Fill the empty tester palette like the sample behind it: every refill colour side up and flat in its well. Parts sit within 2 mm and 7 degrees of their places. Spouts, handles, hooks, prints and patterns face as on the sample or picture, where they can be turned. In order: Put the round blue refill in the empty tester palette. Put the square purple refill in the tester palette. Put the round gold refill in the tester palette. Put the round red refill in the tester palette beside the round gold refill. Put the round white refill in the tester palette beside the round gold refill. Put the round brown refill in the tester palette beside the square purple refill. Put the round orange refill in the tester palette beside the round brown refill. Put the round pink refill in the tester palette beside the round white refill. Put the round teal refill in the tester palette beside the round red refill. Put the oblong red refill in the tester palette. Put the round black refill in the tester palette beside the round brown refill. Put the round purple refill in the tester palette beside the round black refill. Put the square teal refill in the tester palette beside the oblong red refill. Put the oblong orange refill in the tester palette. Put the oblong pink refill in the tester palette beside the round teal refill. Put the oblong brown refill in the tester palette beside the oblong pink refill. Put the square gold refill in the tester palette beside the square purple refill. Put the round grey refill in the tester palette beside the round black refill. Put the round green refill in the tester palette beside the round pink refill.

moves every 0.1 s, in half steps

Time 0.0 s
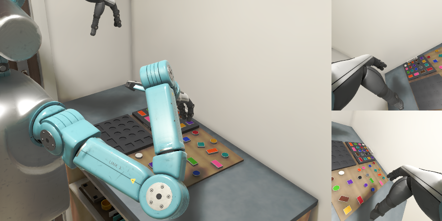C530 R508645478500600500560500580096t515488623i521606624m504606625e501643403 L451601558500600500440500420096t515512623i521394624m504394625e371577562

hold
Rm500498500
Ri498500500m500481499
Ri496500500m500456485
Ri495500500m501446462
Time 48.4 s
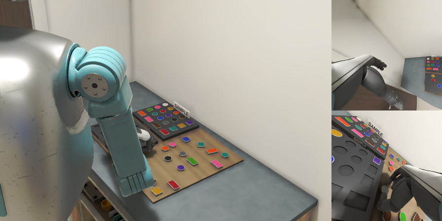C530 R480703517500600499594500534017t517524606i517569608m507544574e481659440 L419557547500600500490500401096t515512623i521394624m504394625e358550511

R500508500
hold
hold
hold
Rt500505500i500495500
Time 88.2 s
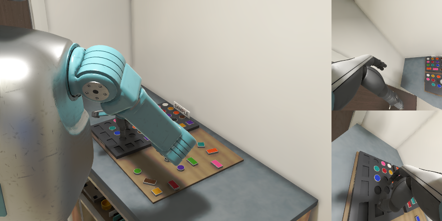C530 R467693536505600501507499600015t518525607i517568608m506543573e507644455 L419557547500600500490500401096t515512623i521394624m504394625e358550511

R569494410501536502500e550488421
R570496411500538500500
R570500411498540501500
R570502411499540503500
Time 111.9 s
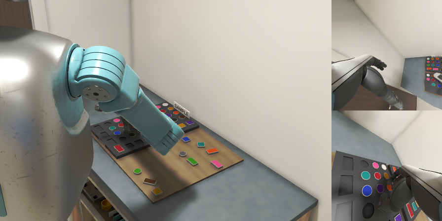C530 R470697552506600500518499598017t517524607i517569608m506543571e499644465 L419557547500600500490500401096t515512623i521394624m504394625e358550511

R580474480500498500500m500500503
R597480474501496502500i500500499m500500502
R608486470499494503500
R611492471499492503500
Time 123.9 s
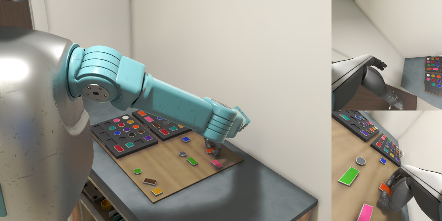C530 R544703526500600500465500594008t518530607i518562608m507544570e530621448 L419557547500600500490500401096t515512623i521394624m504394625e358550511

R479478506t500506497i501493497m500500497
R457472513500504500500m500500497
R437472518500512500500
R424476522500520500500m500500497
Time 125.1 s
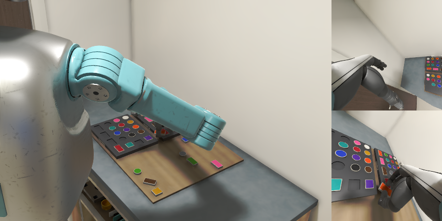C530 R495694540502600500516500599009t518530607i518562608m507545563e525629451 L419557547500600500490500401096t515512623i521394624m504394625e358550511

R389496533501540497500
R389496533501540497500
R389500533501540497500
R389504533501540497500e386538566
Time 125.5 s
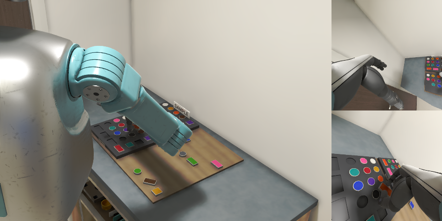C530 R472693547503600500544499590009t518530607i518562608m507545563e505642463 L419557547500600500490500401096t515512623i521394624m504394625e358550511

R386506532501540497500e379524567
R390506530501540497500e379508567
R395508528501538497500e379496563
R408510526501538497500e383486552
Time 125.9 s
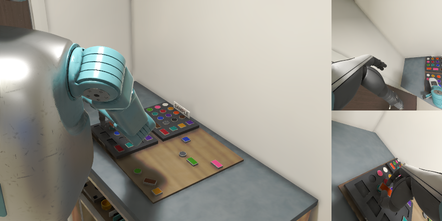C530 R449695553505600499568498574009t518530607i518562608m507545563e480645476 L419557547500600500490500401096t515512623i521394624m504394625e358550511

R426514522500538500500e392478543
R443514515500534500500e414472539
R465514511502524499500e443474529
R482512504501514497500e468484516
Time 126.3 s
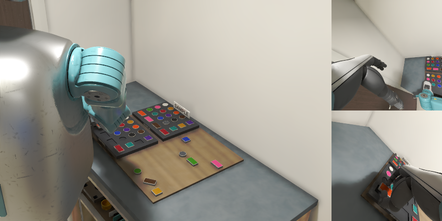C530 R439698556505600498582497558009t518530607i518562608m507545563e461640484 L419557547500600500490500401096t515512623i521394624m504394625e358550511

Re487492506
hold
hold
R500502500
hold
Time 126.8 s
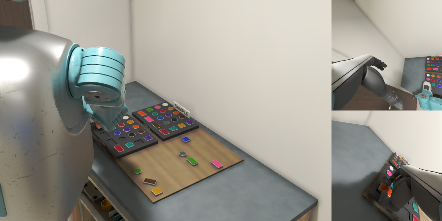C530 R439698556506600498582496557009t518530607i518562608m507545563e459639485 L419557547500600500490500401096t515512623i521394624m504394625e358550511

hold
hold
R502504499500498500500
R502510499500494500500
R502510499t499505497e511498504
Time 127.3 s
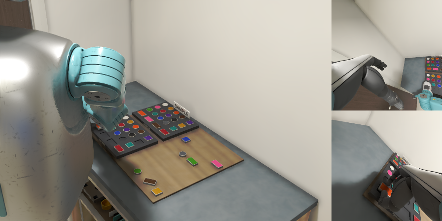C530 R439699556506600498581496558009t518530607i518562608m507545563e460639485 L419557547500600500490500401096t515512623i521394624m504394625e358550511

R500506500e510494506
R498504501e504492509
R496504500e501494506
R498504501e501494506
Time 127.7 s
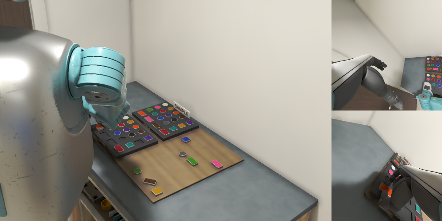C530 R439700556506600498581496559009t518530607i518562608m507545563e461638486 L419557547500600500490500401096t515512623i521394624m504394625e358550511

R500506500e503494505
Re503494505
hold
Re504494504
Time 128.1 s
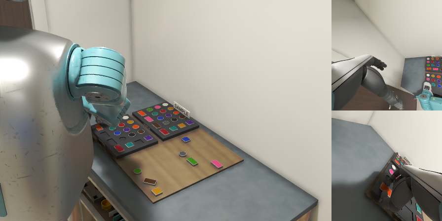C530 R438701556506600498581496559009t517530607i518562608m507545563e461637487 L419557547500600500490500401096t515512623i521394624m504394625e358550511

R500502500
hold
hold
R500502500503500501500t500504498i501494497
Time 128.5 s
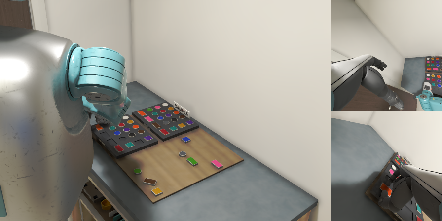C530 R438701556506600498581496559009t517530607i518562608m507545563e462636488 L419557546500600500490500401096t515512623i521394624m504394625e358550511

R500500500504500503500t500501499i500498499
R500500500504500504500t500499500i500501500
R502498499504500504500t500498500
R505490497t500497500i500502500
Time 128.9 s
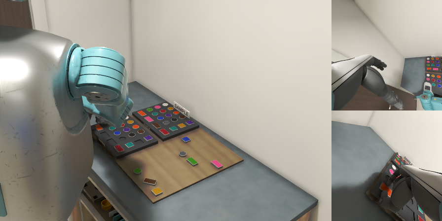C530 R438701556503600501581497559010t517529607i518563608m507545563e464637487 L419557547500600500490500401096t515512623i521394624m504394625e358550511

R513482494t499496500i499505500m500499504
R531478487t500498500m500498507e548504494
R554476478t500499500m500498507e572506487
R575478467500500500500m500500506e590510475
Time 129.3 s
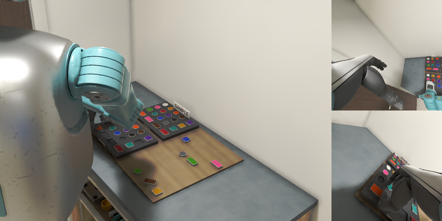C530 R445697553503600502581497559014t517526607i517568608m507543569e473639485 L419557547500600500490500401096t515512623i521394624m504394625e358550511

R591482459m500501504e597508462
R600486454m500501503e601504456
R602488453e598498451
R602492453e594492446
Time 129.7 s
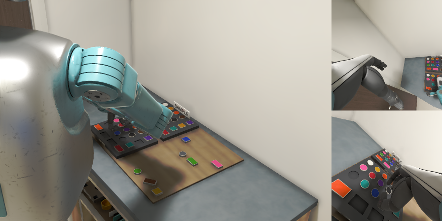C530 R464693544503600502581496559015t517526607i517568608m507544574e494640476 L419557547500600500490500401096t515512623i521394624m504394625e358551511

R605494454498500501500e590484444
R605498454e587478441
R604500453498502501500e581472439
R602500453e576466437
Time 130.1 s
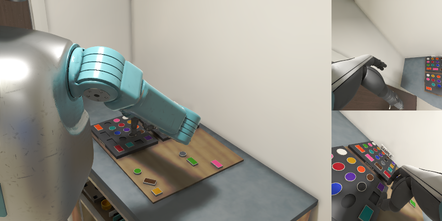C530 R486693535502600502581497559015t517526607i517568608m507544574e513635464 L419557547500600500490500401096t515512623i521394624m504394625e358550511

R603500455e572460437
R605502454498500501500e565454438
R605504454e561448438
R602506453499500503500
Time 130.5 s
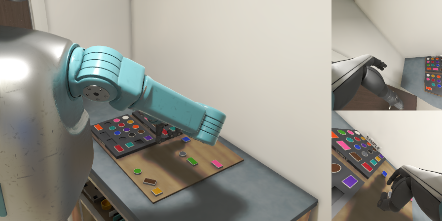C530 R508693525501600501581498558015t517526607i517568608m507544574e527626451 L419557547500600500490500401096t515512623i521394624m504394625e358550511

R602506453
R604508453
R603510455498502501500
R595512457
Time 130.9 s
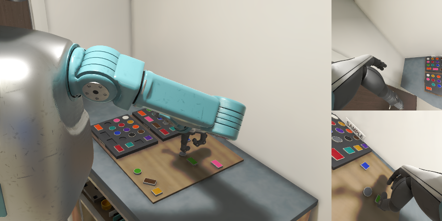C530 R529695515500600501581500558015t517526607i517568608m507544574e535614440 L419557547500600500490500401096t515512623i521394624m504394625e358550511

R586514461
R572516469
R555516475
R534516483
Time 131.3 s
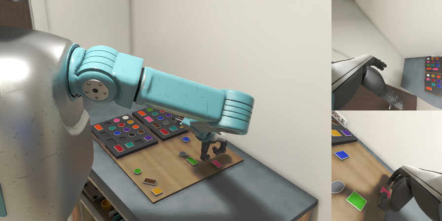C530 R544698509500600500582500558015t517526607i517568608m507544574e538608435 L419557547500600500490500401096t515512623i521394624m504394625e358550511

R521516492
hold
R502504499
hold
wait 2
